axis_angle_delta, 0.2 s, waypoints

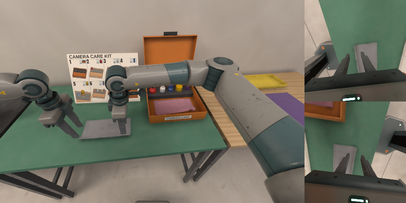R 464 135 86, -1 8 -100, -99 -10 0, 45. L 445 341 86, 1 -8 -100, 100 10 0, 45. Base. Head 0 44. Camera 137 3 561, 72 0 -69, 0 -100 0

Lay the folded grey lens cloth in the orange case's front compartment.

right position: 0.0 -0.1 -3.5; rotation: -0.05 0.13 -0.99 0.5
left position: 0.1 0.0 -3.5; rotation: -0.16 -0.01 -0.99 0.5
base: 0.0 0.0 0.0
head: -0.1 -0.2
